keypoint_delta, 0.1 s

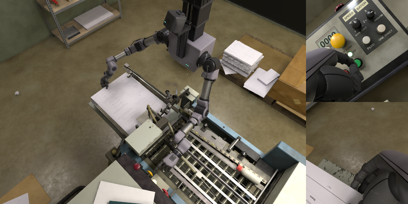R -467 1563 1220, 1 76 -66, -79 41 45, 26, tips 16 26 124, 22 66 125, 5 67 124, -12 64 121, -32 65 109. L 28 1407 412, -49 72 -49, 51 69 51, 0, tips 33 -78 95, 26 -111 121, 5 -40 64, -11 -37 59, -27 -36 55. Base. Camera 1683, -1 83 56, 100 2 0

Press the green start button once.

R501503500488506508512494494t499506499i500499500m500500500r500500501l500500500 L496500495t500500500i500500500m500500500r500500500l500500500 B500500500
